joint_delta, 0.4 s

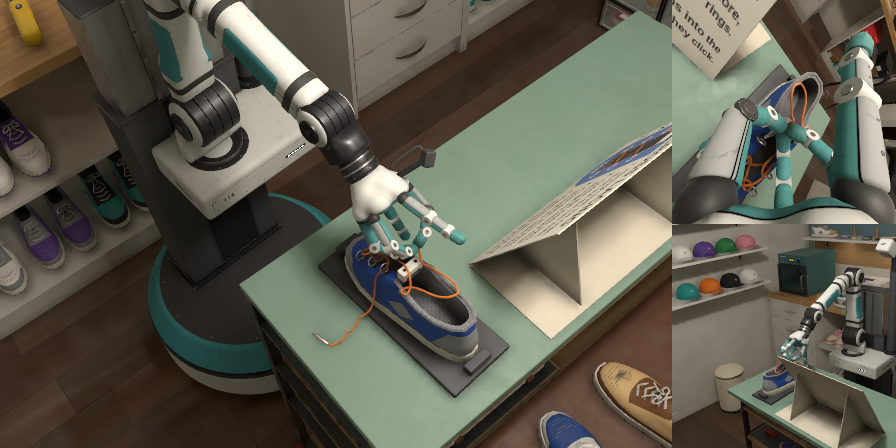R joints -3 -6 117 -3 20 100, 643 31 144, 75 3 -66, -3 -100 -7, 3, tips 0 -8 133, 97 -31 142, 6 7 133, -7 8 133, -102 -33 139. Torso joints 453. Base. Camera 1087 -420 1114, -48 33 -81, 66 75 -8

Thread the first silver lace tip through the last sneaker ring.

R504501506505492492497t500504498i505499496m496496497r503496497l501500500 B500500500
